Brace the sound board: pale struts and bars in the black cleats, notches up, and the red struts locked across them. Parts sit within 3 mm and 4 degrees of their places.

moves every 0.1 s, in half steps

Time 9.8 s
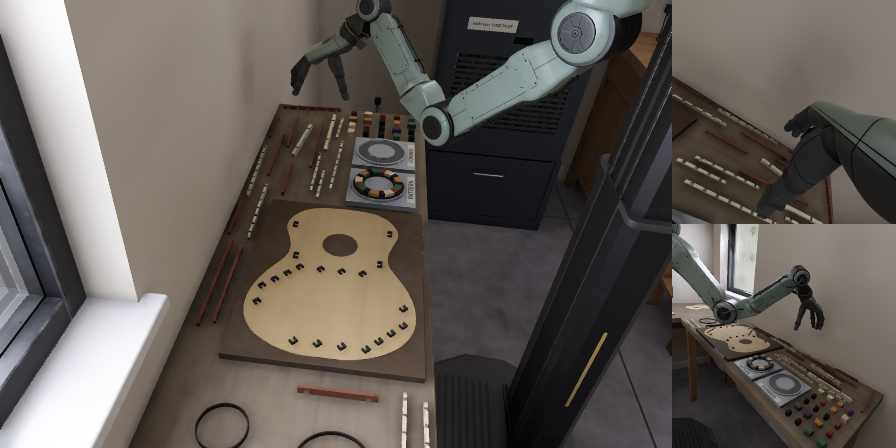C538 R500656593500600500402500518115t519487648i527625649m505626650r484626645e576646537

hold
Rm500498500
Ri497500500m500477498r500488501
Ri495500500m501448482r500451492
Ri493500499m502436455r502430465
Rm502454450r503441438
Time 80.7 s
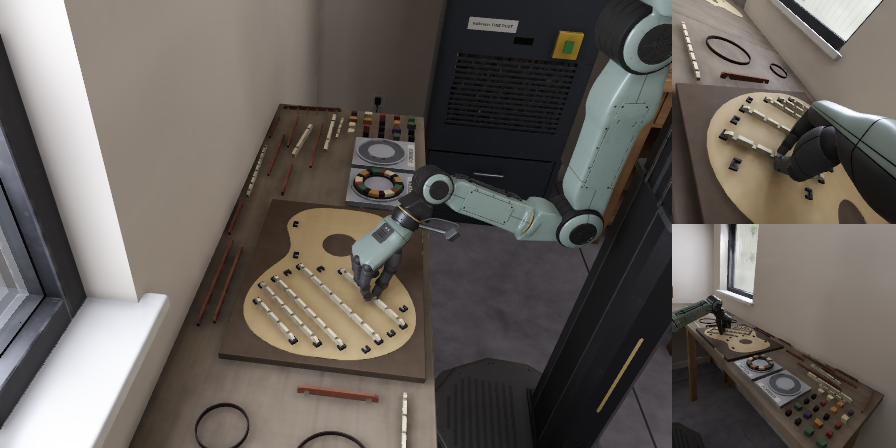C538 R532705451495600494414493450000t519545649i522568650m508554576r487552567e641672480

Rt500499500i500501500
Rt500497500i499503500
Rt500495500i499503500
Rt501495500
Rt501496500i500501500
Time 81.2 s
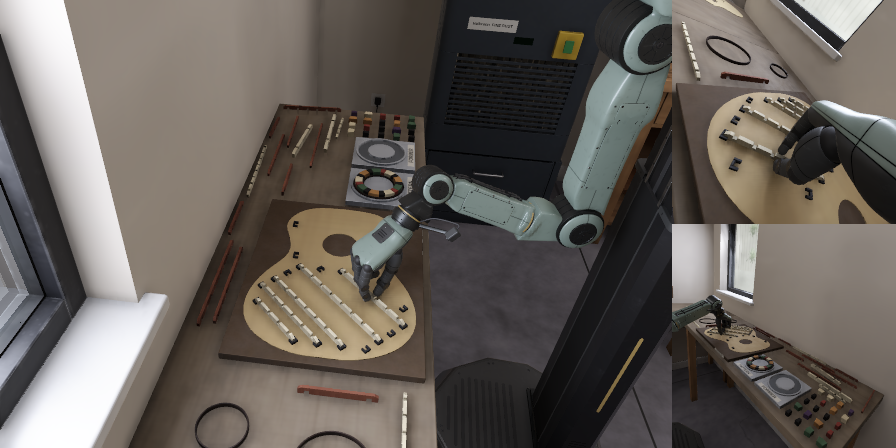C538 R532705451495600494414493450002t519541648i521571650m508554576r487552567e641672480

hold
R500494500
R500486500
R500478500t500501500m500499505r500498505
R499472496r500498506
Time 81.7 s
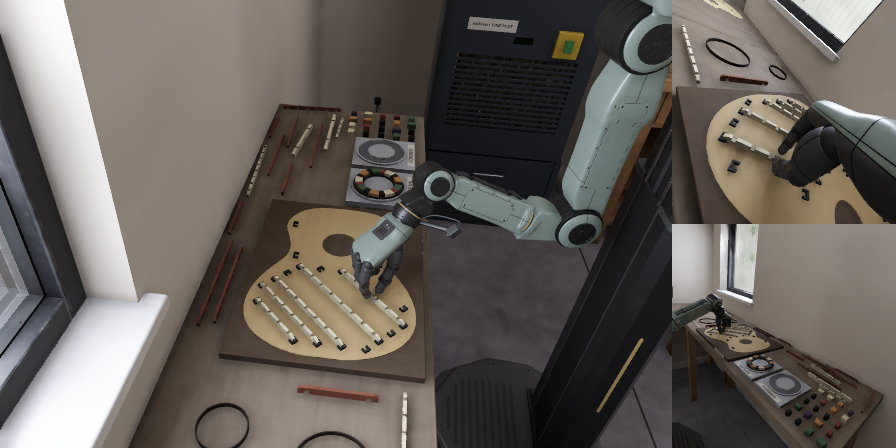C538 R532702451495600494414493450004t519539648i521572650m508553577r487551568e640672480

R501464479500504497500m500499509r500499506
R504460456500510497500m500500507r500499507
R506468432502514499500m500501505r500499506
R509482416502516499500m500500503r500499505
R511490412500520500500m500500503
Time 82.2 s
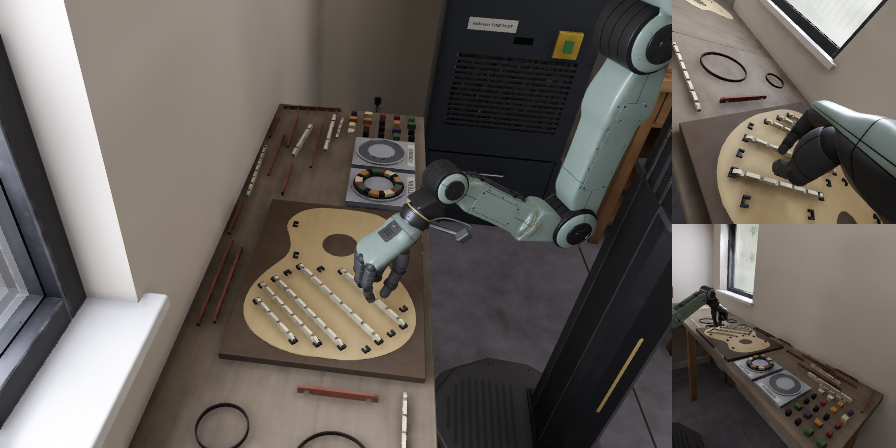C538 R533693437496600496409495459003t519540648i521572650m508553587r487549578e636673479

R511496412500522500500
R509498410502522499500m500500502
R510500404502524499500
R510500402500526497500
R509500400499528498500
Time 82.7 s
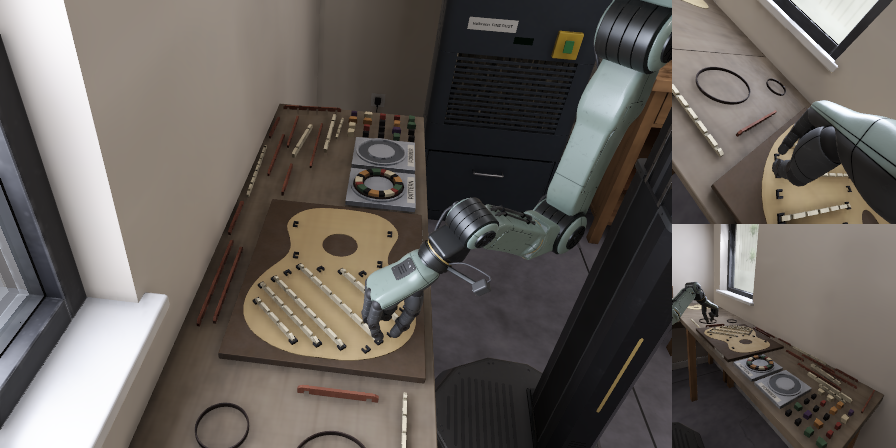C538 R536693412497600499402497481003t519540648i521572650m508552589r487548579e628672472

R511500399499528498500
R511500399500528497500
R511500399500526497500
R510502397500526497500
R509510400500524497500
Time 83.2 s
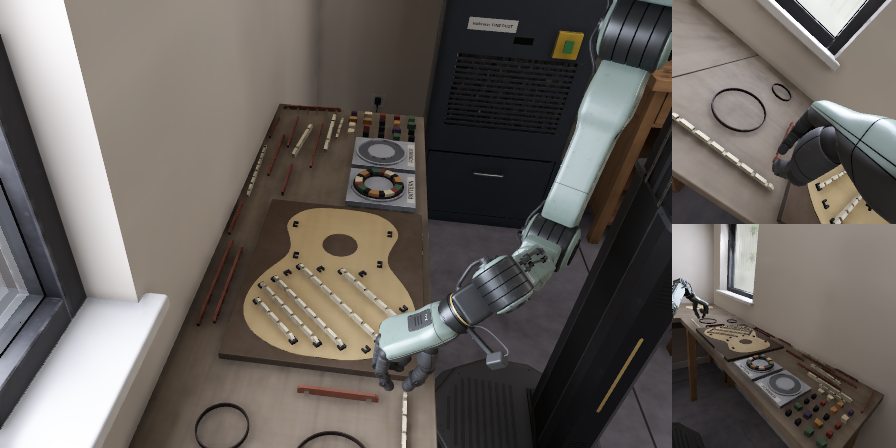C538 R539693383498600500400498508003t519540648i521572650m508552589r487548579e617666451

R510518402499522498500
R510526414499518498500
R508532431500514500500
R505534454500510500500
R503532478
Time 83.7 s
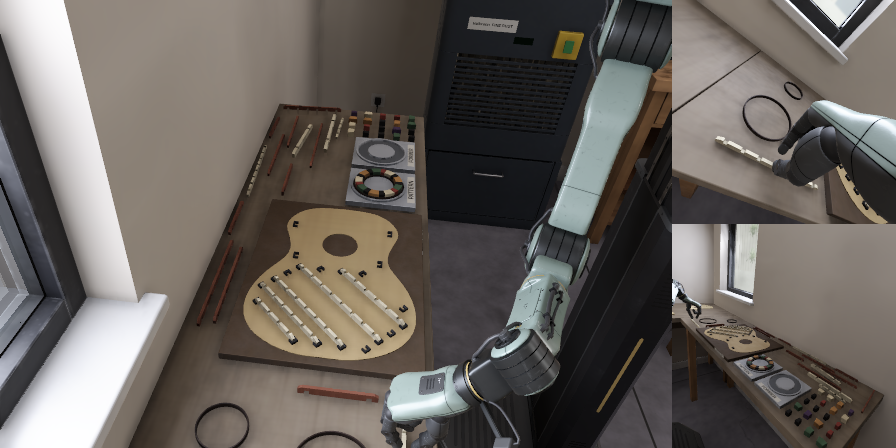C538 R541701362499600501403499524003t519540648i521572650m508552589r487548579e612658433

R501524494
R500510500497500500500
hold
hold
hold
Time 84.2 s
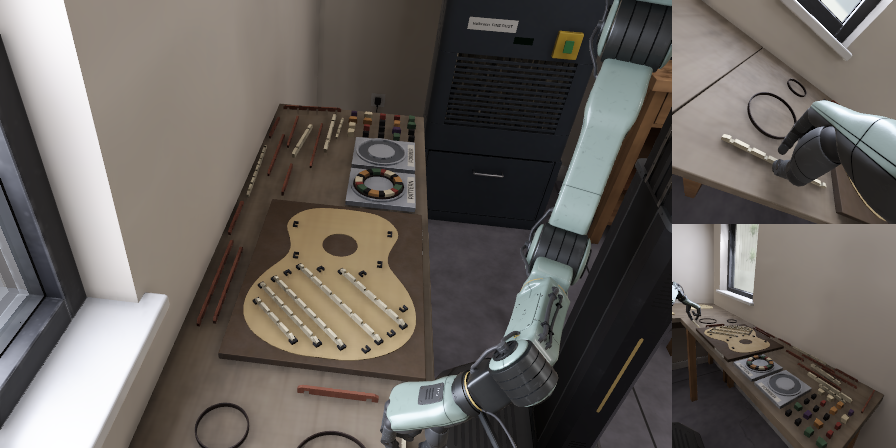C538 R541704361500600500403500525003t519540648i521572650m508552589r487548579e612658433

R498514501
R497526502502500499500t500503499i500496499m500500499r500500499
R497528502t500501500i500499500m499500500r500500501
R498522501t500501500i500499500r500500501
R500512500t500502500i500498500m500500498r500500498
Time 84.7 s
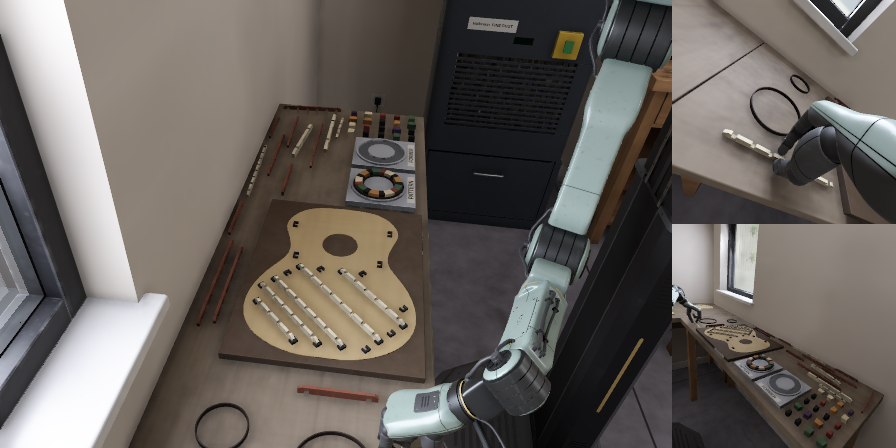C538 R541710361500600501403500525001t519542648i521570650m507552589r487548580e612658433

Rt500500501i500501500m501500500r499500500
Rr500500501
Rr500500501
Rt500502500i500500501
Rt500505500i500496501
Rt500506500
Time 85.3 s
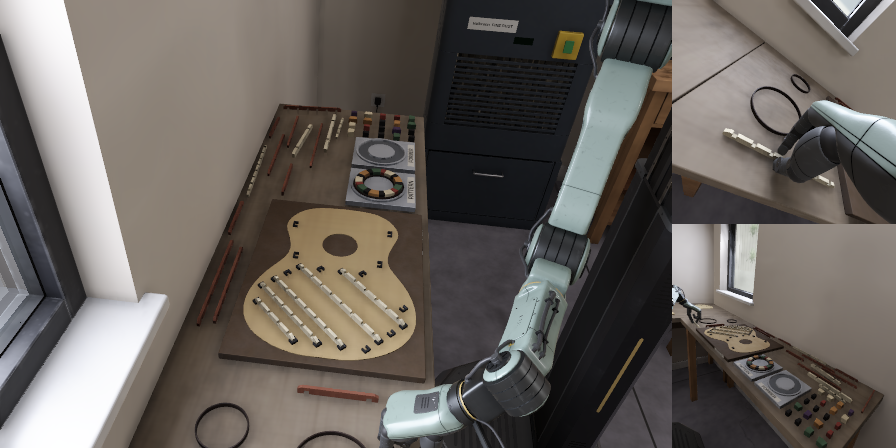C538 R540710361500600501403500525000t519544649i521570651m508552589r487548580e612658433

Rt500505500i501493500
Rt500502499i501495498
Rt501506498i502492497m500500498r500500498
Rt501509497i501491497m500500496r500500496
hold
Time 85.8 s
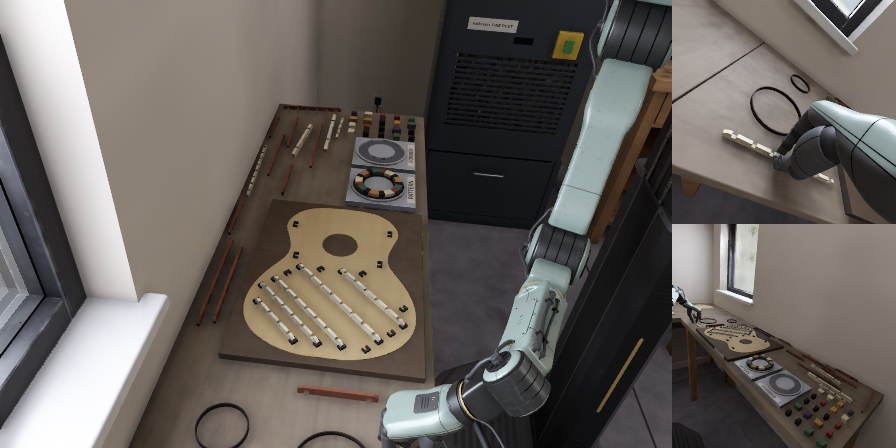C538 R540710361500600501403500525000t519546649i522567651m508552587r487548578e612658433

R500500500i501491497m500500496r500500496
R501494502m500500496r500500497
R500488500m500500496r500500497
R500478500m500500496r500501497
R500468503
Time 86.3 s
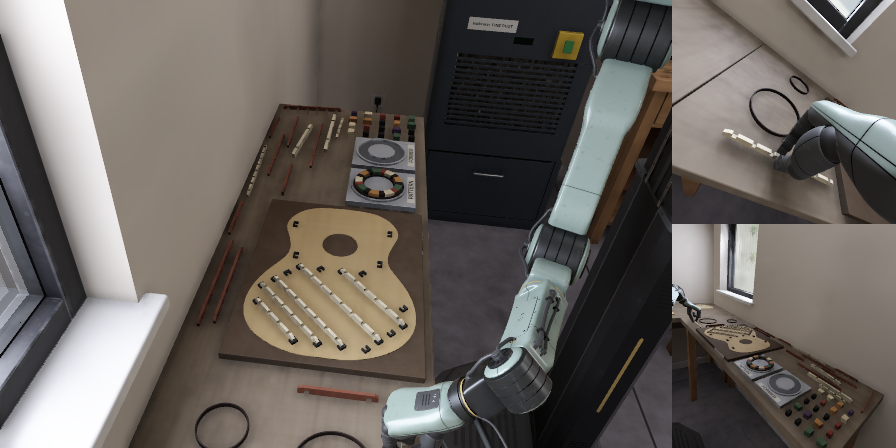C538 R541707361500600501403500525000t519546649i522566650m508553581r487549572e612658433

R496460518500496500500m500500496r500501497
R492454539500490500500
R488454564500486500500m500501497r500501497
R485458582501480502500
R483470593501476502500
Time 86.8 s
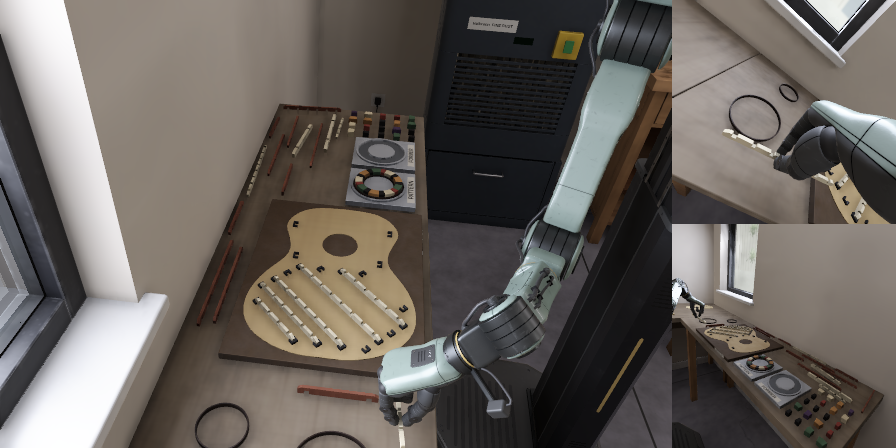C538 R538695374499600501401499514000t519546649i522566650m508553576r487550568e614663443

R483482596501476502500t502509497r500501499
R481492597501474502500
R481496597500472503500
R482498599500472503500
R482500599502472503500
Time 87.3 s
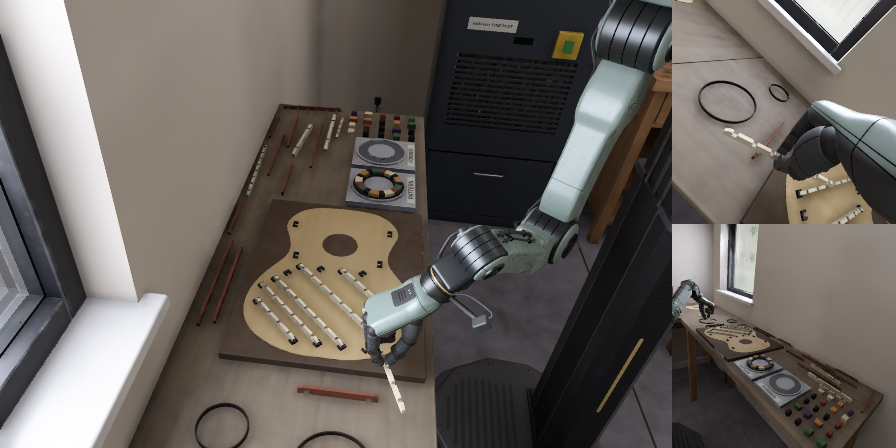C538 R533692401497600500401497487000t520546649i522566651m508554576r486551567e621670464

R481500597502472503500
R483502596500472503500
R483502596500472503500
R482504595500474503500
R483508593501478502500
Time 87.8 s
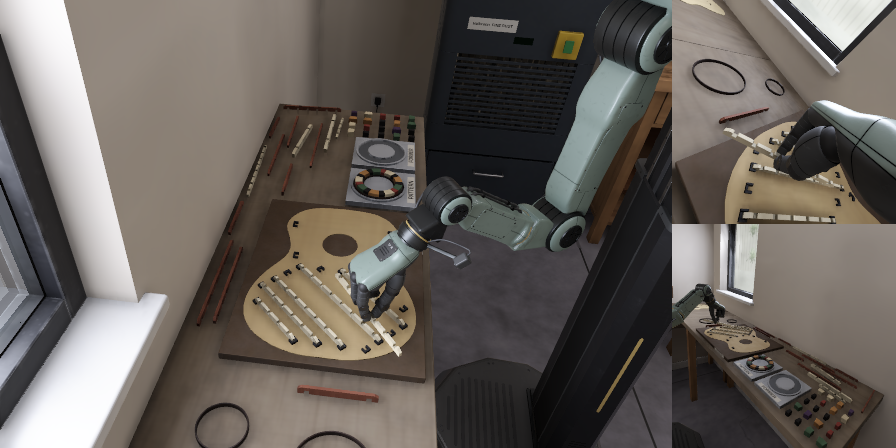C538 R529693428495600499408495461000t520546649i522566651m508554576r486551567e630672476

R483516591501480502500
R485526577501482502500
R489534558501488502500
R494532535501494502500
R498528514
